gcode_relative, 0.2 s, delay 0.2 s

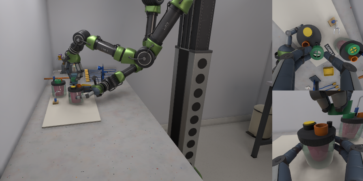R 596 10 905, 98 8 -18, 8 -100 0, 77, tips 0 -46 145, 12 48 146, -12 48 147. L 607 -35 996, 1 -1 -100, 76 -64 1, 30, tips 0 24 145, 12 -23 147, -12 -24 146. Base. Camera 583 1108 1312, -28 -90 -33, -96 28 3

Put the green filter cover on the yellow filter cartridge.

T1 G91 G1 X0.0 Y0.0 Z0.0 A0.0 B0.0 C0.0 S62.5
T2 G91 G1 X1.1 Y8.8 Z-9.7 A-0.1 B-0.5 C1.0 S15.4
